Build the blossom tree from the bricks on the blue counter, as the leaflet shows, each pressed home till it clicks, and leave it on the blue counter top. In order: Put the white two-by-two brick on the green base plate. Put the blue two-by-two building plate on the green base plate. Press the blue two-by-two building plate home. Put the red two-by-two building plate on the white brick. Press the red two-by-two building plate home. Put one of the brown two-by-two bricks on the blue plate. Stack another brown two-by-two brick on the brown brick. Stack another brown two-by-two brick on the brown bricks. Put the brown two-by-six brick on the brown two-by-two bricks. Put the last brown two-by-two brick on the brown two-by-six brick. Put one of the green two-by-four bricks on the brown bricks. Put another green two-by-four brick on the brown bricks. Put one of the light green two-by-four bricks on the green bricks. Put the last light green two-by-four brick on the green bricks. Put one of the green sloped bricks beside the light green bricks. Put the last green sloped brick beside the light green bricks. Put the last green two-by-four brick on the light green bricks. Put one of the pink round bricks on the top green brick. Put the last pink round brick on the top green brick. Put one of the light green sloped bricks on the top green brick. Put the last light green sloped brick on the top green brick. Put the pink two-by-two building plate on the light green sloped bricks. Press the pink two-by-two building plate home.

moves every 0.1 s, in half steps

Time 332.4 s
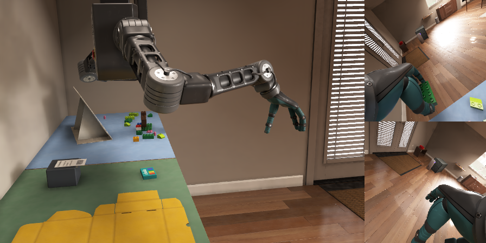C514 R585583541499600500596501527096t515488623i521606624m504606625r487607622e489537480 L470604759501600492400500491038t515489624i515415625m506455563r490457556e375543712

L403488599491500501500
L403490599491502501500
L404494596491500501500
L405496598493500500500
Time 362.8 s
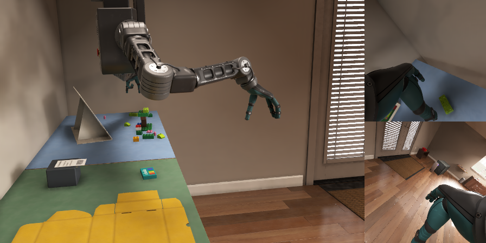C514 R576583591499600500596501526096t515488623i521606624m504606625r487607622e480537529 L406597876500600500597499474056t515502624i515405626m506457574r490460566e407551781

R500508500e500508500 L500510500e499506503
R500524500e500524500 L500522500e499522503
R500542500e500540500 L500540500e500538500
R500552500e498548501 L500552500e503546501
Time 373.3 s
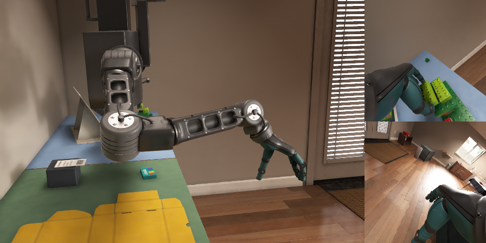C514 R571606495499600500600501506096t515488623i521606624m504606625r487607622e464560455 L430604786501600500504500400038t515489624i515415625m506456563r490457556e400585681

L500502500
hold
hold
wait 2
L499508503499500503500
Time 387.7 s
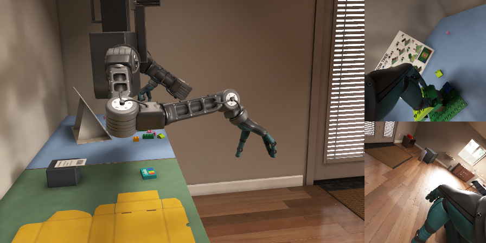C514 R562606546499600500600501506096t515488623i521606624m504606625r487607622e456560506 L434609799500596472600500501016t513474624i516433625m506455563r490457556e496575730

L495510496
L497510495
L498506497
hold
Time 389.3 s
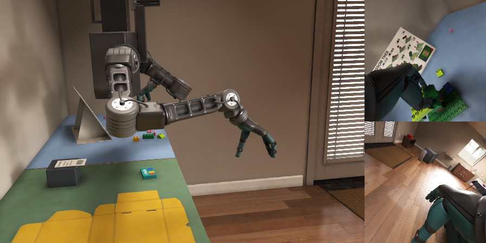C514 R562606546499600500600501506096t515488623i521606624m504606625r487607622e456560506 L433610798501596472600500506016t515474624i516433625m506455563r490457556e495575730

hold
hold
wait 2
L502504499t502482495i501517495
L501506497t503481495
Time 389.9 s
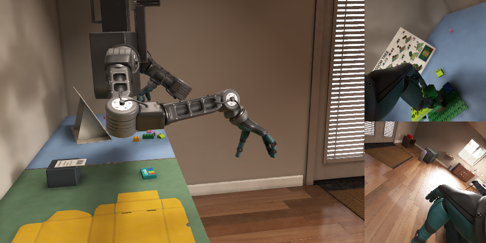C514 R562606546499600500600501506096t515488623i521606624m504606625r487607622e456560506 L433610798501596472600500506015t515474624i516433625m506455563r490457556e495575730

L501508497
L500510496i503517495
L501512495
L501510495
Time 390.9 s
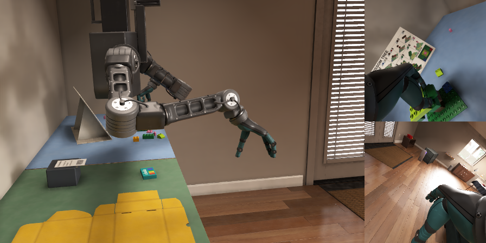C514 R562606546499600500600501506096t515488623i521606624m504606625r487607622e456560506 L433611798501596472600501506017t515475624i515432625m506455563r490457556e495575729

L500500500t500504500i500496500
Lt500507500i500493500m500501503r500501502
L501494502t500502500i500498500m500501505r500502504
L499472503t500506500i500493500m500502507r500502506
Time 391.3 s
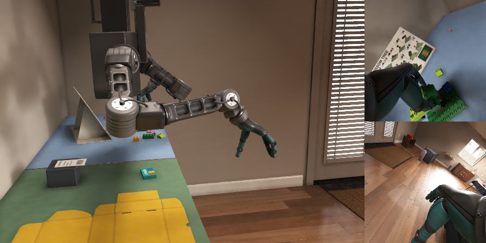C514 R562606546499600500600501506096t515488623i521606624m504606625r487607622e456560506 L434611798501596472600500506024t515480624i515427625m506456567r490459559e495575730

L499450510503504501500t500505500m500501507r500501506
L501450548509522499500m500500505r500500505
L505466593518544499500m500500504
L504490622524560497500r500500502
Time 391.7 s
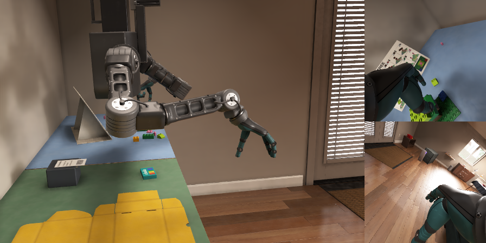C514 R562606546499600500600501506096t515488623i521606624m504606625r487607622e456560506 L434602811497598480599500486031t515485624i515421625m506457573r490459565e495573733

L502508627526568493500
L502520623527570491500
L503524620529570487500
L499528618527570483500
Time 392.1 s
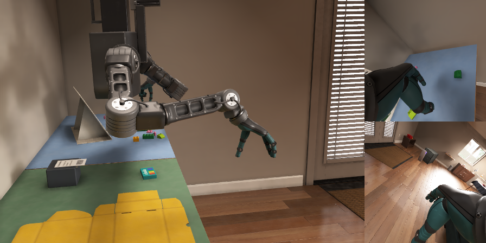C514 R562606546499600500600501506096t515488623i521606624m504606625r487607622e456560506 L434606836499600499582500442031t515485624i515421625m506457574r490460566e490575739

L499534618525570480500
L497544619521570478500
L496556617519568477500
L496570598516562476500
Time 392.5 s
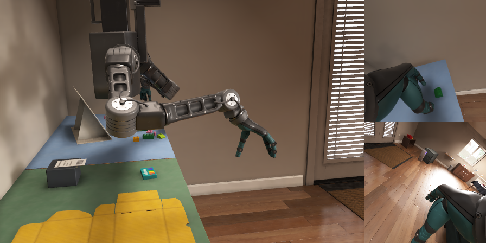C514 R562606546499600500600501506096t515488623i521606624m504606625r487607622e456560506 L434615860515599508546500411031t515485624i515421625m506457574r490460566e478576751

L497580572513550478500
L500572538508532486500
L499554514505514492500
L501532502
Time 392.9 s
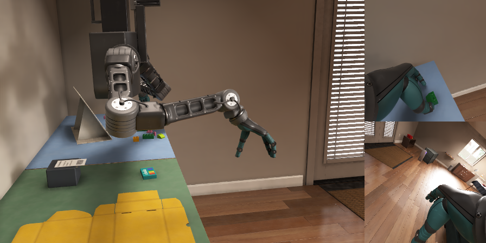C514 R562606546499600500600501506096t515488623i521606624m504606625r487607622e456560506 L434628867525596508528501404031t515485624i515421625m506457574r490460566e465578758

L500514500502502499500
hold
hold
hold
hold
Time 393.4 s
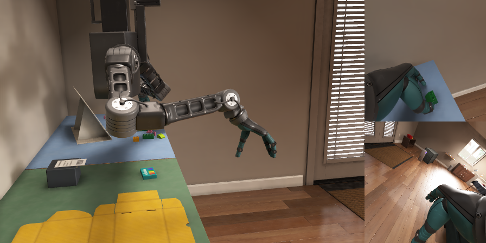C514 R562606546499600500600501506096t515488623i521606624m504606625r487607622e456560506 L434629867525596508527501404031t515485624i515421625m506457574r490460566e464578757

hold
L501500497
hold
hold
hold
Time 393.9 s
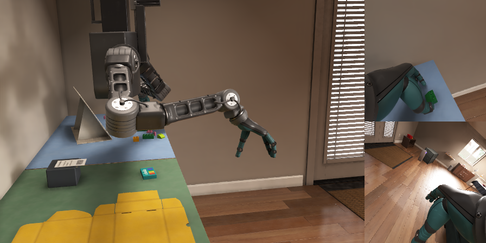C514 R562606546499600500600501506096t515488623i521606624m504606625r487607622e456560506 L434629866525596508527501404031t515485624i515421625m506457574r490460566e465579757

L504510502500498500500
L509520504
L509528504
L507528503t500495500i500505500
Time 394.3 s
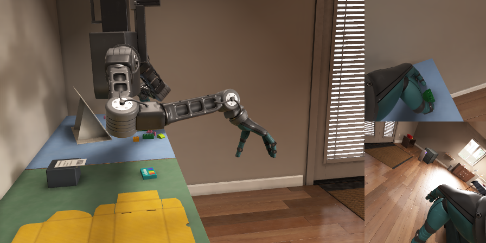C514 R562606546499600500600501506096t515488623i521606624m504606625r487607622e456560506 L436633867525596508528501404031t515485624i515422625m506457574r490460566e464579757

L503524501
L503520501t500495500
L500514500t500496500i500504500
L498508501t500496500i500504500
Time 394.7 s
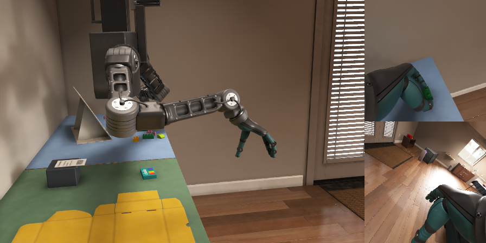C514 R562606546499600500600501506096t515488623i521606624m504606625r487607622e456560506 L436636867525596508528501404022t515479624i515427625m506457574r490460566e463580757

Lt500496500i500504500
Lt500496500i500504500
Lt500496500i500504500
Lt500496500i500504500
Lt500498499i500502499
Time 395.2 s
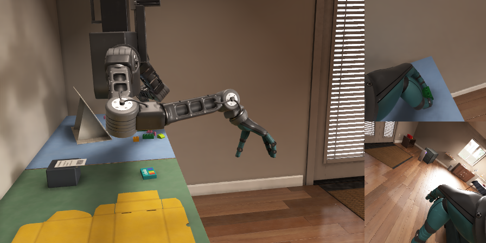C514 R562606546499600500600501506096t515488623i521606624m504606625r487607622e456560506 L436636867525596509528501404016t515475625i515431626m506457574r490460566e463580757

Lt501493498i501508498m500500498r500500498
Lt501488497i502513497m500500497r500500497
Lt501487497i502513497m500500497
Lt501486497m500500497r500500497
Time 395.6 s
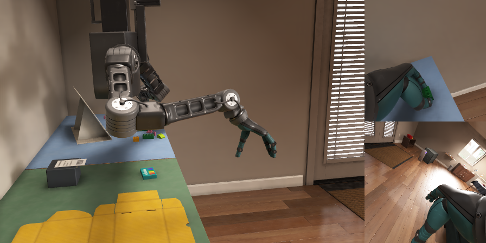C514 R562606546499600500600501506096t515488623i521606624m504606625r487607622e456560506 L436637867525596508528501404015t515475624i516433625m506457571r490460563e463580757

L500488500500496500500i501513497m500500497r500500497
L500464500499492503500m500500497
L501440497499478505500m500500497r500500497
L499424498495456508500
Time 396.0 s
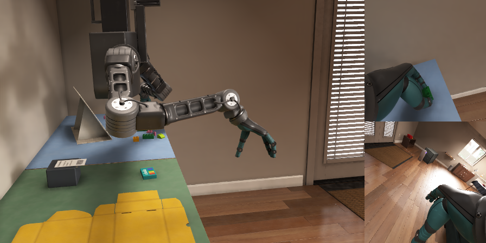C514 R562606546499600500600501506096t515488623i521606624m504606625r487607622e456560506 L436628867522597510538501408015t515474624i515433625m507457567r490459559e466578756

L497422495493436511500i502513496m500500497r500499497
L491422494491428512500
L486428492488426512500
L478430490487426510500m500499498r500499499
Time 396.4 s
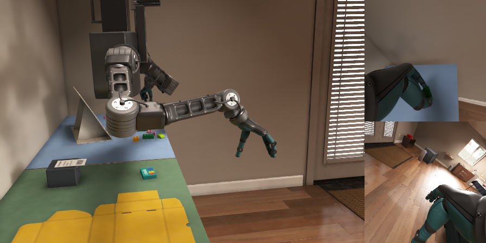C514 R562606546499600500600501506096t515488623i521606624m504606625r487607622e456560506 L433614865510599512577500436015t515474624i516433625m507457565r490458557e477571757

L472434489487426510500
L468434486486426508500
L465438484485428507500
L462442483486434504500
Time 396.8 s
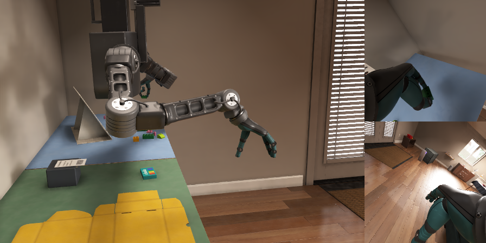C514 R562606546499600500600501506096t515488623i521606624m504606625r487607622e456560506 L427601862500600505598501481015t515474624i516433625m507456563r490458556e474562765

L466456486488448503500
L472476489491464501500
L483492492493478500500
hold
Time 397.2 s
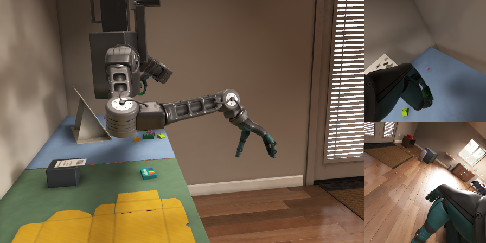C514 R562606546499600500600501506096t515488623i521606624m504606625r487607622e456560506 L422596860499600500600501505015t515474624i516433625m507456563r490458556e468555771

hold
hold
hold
B500499500
B501494500
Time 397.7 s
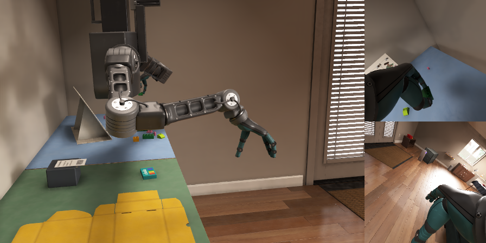C514 R562606546499600500600501506096t515488623i521606624m504606625r487607622e456560506 L422596860499600499600501505015t515474624i516433625m507456563r490458556e467555772

B502485500
B503473500
B504461500
B505451500
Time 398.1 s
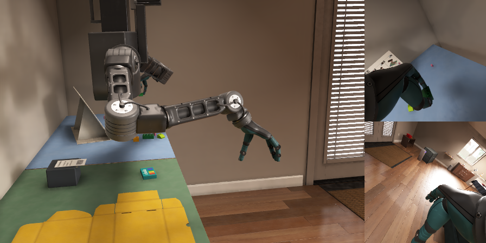C514 R564606535499600500600501506096t515488623i521606624m504606625r487607622e457560497 L424596848499600499600501504015t515474624i516433625m507456563r490458556e469555762

B506443501
B507436501
B508431501
B507429500
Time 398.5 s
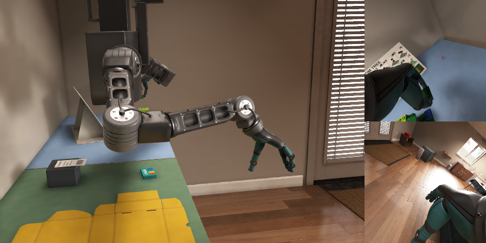C514 R569606509499600500600501506096t515488623i521606624m504606625r487607622e462560472 L428596822500600499600501505015t515474624i516433625m507456563r490458556e473555738

B507429500
B507430500
B507433501
B507439501
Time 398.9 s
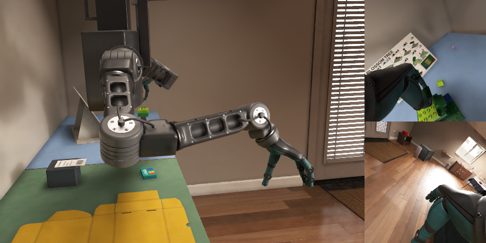C514 R573606481499600500600501506096t515488623i521606624m504606625r487607622e466560444 L432596794500600499600501505015t515474624i516433625m507456563r490458556e477555710

B506446500
B504455500
B503465500
B503476500
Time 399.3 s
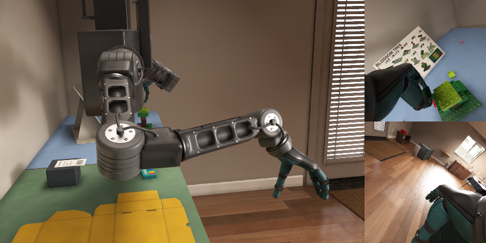C514 R576606464499600500600501506096t515488623i521606624m504606625r487607622e469560425 L434597777499600499600501505015t515474624i516433625m507456563r490458556e480555691

B502488500
hold
hold
hold
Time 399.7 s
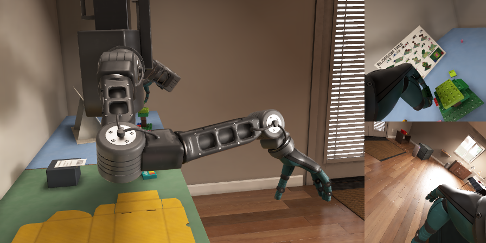C514 R576606463499600500600501506096t515488623i521606624m504606625r487607622e470560422 L435596776499600500600501505015t515474624i516433625m507456563r490458556e481555688

hold
hold
hold
L502506499512500500500
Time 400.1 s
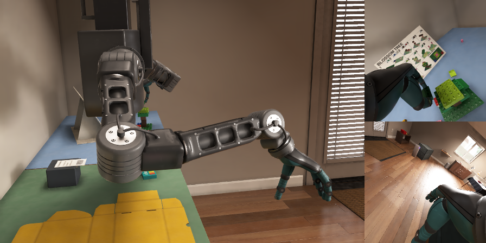C514 R576606463499600500600501506096t515488623i521606624m504606625r487607622e470560422 L435596776499600500600501505015t515474624i516433625m507456563r490458556e481555688

L503514493524500502500
L505524490539502502500
L503526489542502503500
L500528493532500502500
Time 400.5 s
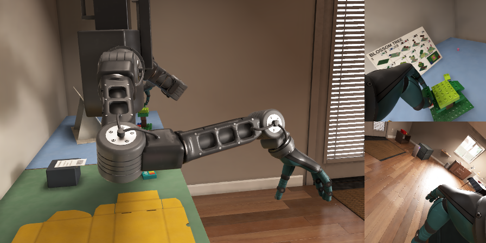C514 R576606462499600500600501506096t515488623i521606624m504606625r487607622e470560422 L436601775498597525600501504015t515474624i516433625m507456563r490458556e489564679

L498528497
L498518501
L501506502501500502500
hold
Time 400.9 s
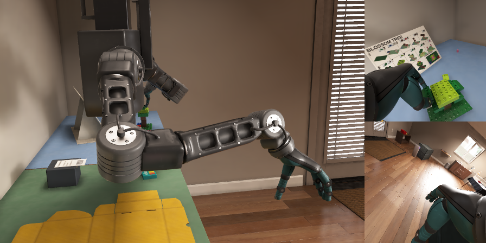C514 R576606463499600500600501506096t515488623i521606624m504606625r487607622e470560422 L436604775498596528600501504015t515474624i516433625m507456563r490458556e490568676

L500500500500500500500
hold
hold
hold
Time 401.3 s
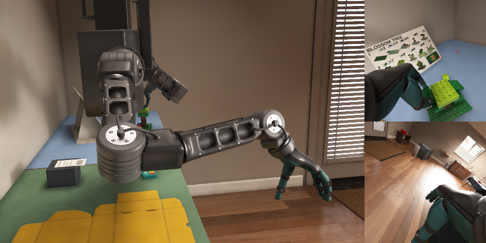C514 R576606463499600500600501506096t515488623i521606624m504606625r487607622e470560422 L435604775498596528600501504015t515474624i516433625m507456563r490458556e490568676

L500508500
L500516500499502498500
L500524500
L500524500
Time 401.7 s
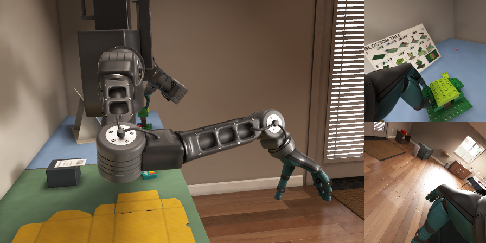C514 R576606462499600500600501506096t515488623i521606624m504606625r487607622e470560422 L435607775499596528600500503015t515474624i516433625m507456563r490458556e489568676

L499520503
L498514504
L496510505
L497508502
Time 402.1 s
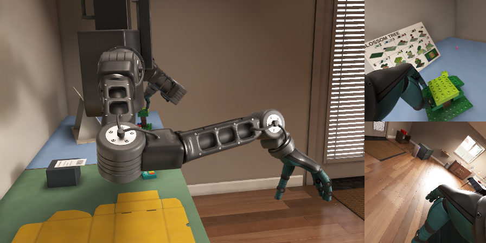C514 R576606462499600500600501506096t515488623i521606624m504606625r487607622e470560422 L435610776499596528600500503015t515474624i516433625m507456563r490458556e488569676

L498506501
hold
hold
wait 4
L500504500t502483496i502516496r499499499
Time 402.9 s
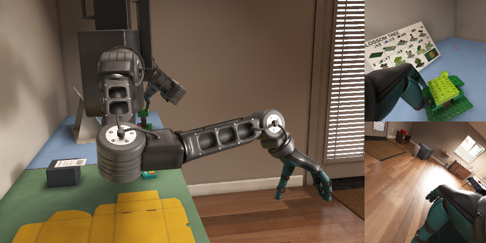C514 R576606463499600500600501506096t515488623i521606624m504606625r487607622e470560422 L435610776499596528600500503015t515474624i516433625m507456563r490458556e488569676

L502506499t502482495i502516495m500499499
L502508499i502517495
L503510498
L503512498
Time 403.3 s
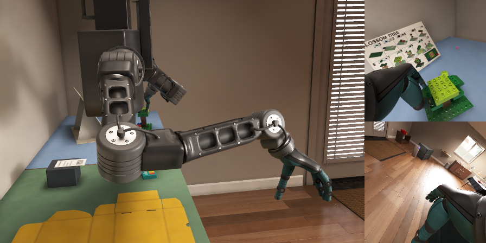C514 R576606463499600500600501506096t515488623i521606624m504606625r487607622e470560422 L435611776499596528600500503015t516474624i515433625m507455562r489457555e488569675

L503512498
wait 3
L502506499t501491498i501509498
L502504499t499500500i500501500
L501502502t500502500i500498500
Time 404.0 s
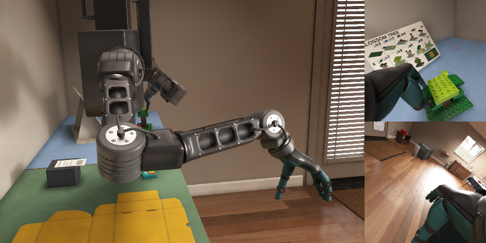C514 R576606463499600500600501506096t515488623i521606624m504606625r487607622e470560422 L435611776499596528600500503017t515475624i515432625m507455562r489457555e488570675

L501500502t500504500i500496500
Lt500507500i500493500m500501503r500501503
L500492500t500502500i500498500m500501505r500502504
L499470498500502500500t500507500i500494500m500502507r500501505
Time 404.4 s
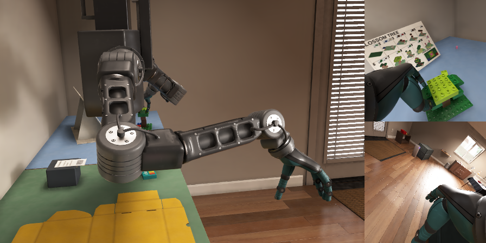C514 R576606462499600500600501506096t515488623i521606624m504606625r487607622e470560422 L435611776499596528600500503024t515480624i515427625m507456566r489458559e488569676

L500448493498508501500t500505500i500495500m500501507r501501505
L508452463494532501500m500500506r501501505
L518470426489558502500r500501505
L523496404488574503500m500500502r500501503
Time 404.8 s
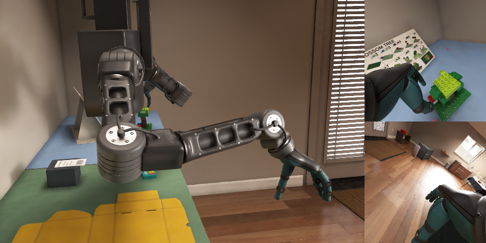C514 R576606463499600500600501506096t515488623i521606624m504606625r487607622e470560422 L438602766505597523597500476031t515485624i515422625m507456573r490460565e495571669

L522510405489576505500
L518518414488576507500
L517522417489576509500
L519528420490578511500
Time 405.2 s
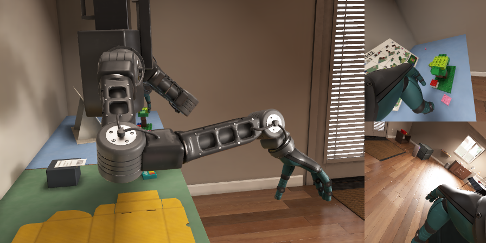C514 R576606463499600500600501506096t515488623i521606624m504606625r487607622e470560422 L442606748509599511572501431031t515485624i515421625m507457574r490460566e502579653

L519534420490578511500m500500501
L520542422491576512500
L521552426493576511500
L518566437496572512500
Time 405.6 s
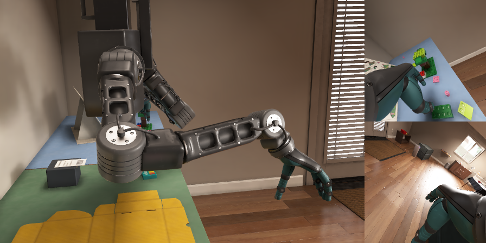C514 R576606462499600500600501506096t515488623i521606624m504606625r487607622e470560422 L446615733504600503527501404031t515485624i515421625m507457575r490460566e497589637

L512574455499562510500
L506570475499542505500
L504554491498522501500
L502528499
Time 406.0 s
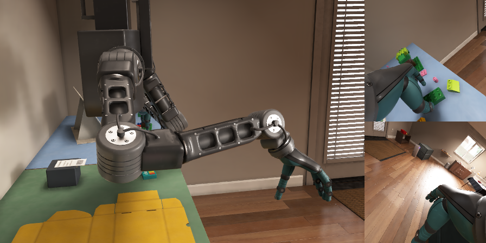C514 R576606462499600500600501506096t515488623i521606624m504606625r487607622e470560422 L447628728500600501501501400031t515485624i515421625m507457575r490460566e489596628

hold
L500502500
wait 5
L499498503
hold
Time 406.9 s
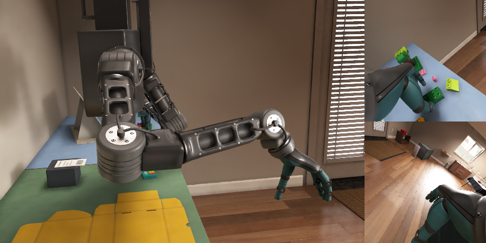C514 R576606462499600500600501506096t515488623i521606624m504606625r487607622e470560422 L447628728501600501501501400031t515485624i515421625m507457575r490460566e489597627

hold
hold
L498510501501500502500
L499520503
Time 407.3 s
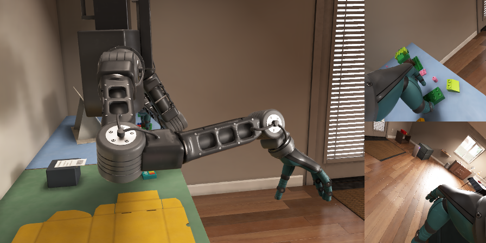C514 R576606462499600500600501506096t515488623i521606624m504606625r487607622e470560422 L447628729500600501501501400031t515485624i515421625m507457575r490460566e488597627

L498530501499500503500
L498530501t500495500i500505500
L498528501
L498522501i500505500
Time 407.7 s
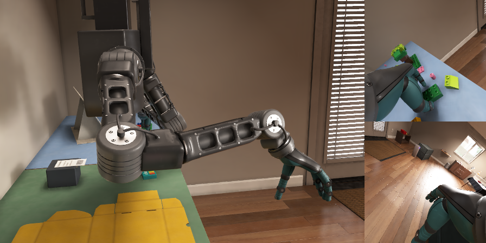C514 R576606462499600500600501506096t515488623i521606624m504606625r487607622e470560422 L447634729499600501501501400026t515482624i515425625m507457575r490460566e487597626

L500514500t500496500i500505500
L500508500
Lt500496500i500505500
Lt500496500i500505500
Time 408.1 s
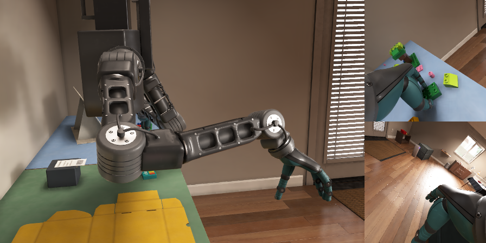C514 R576606462499600500600501506096t515488623i521606624m504606625r487607622e470560422 L447636729499600501501501400020t515478624i515430625m507457575r490460566e487598626

L500500500t500496500i500505500
Lt500499500i500501500
Lt500496499i501505499m500500499
Lt500490498i501510497m500500497r500500497
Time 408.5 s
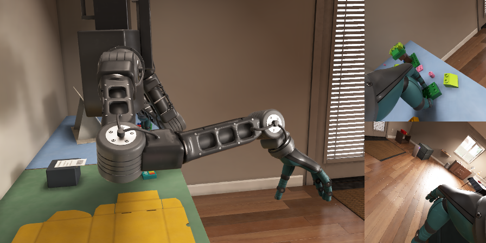C514 R576606462499600500600501506096t515488623i521606624m504606625r487607622e470560422 L447636729499600501501501400016t515476624i515433625m507457574r490460566e487598626

Lt501486497i502514496
Lm500500497r500500497
Lt501485497i502513497m500500497r500500497
L500484500m500500497
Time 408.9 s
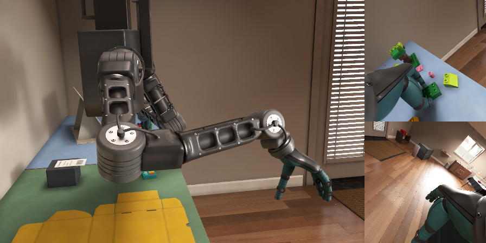C514 R576606462499600500600501506096t515488623i521606624m504606625r487607622e470560422 L447636729499600501501501400015t515475624i515433625m507456570r490460561e487598626

L500456500m500500497r500500497
L498420515
L493392539500498500500t501487497i502515496m500500497r500499497e506486567
L486382569e496480601
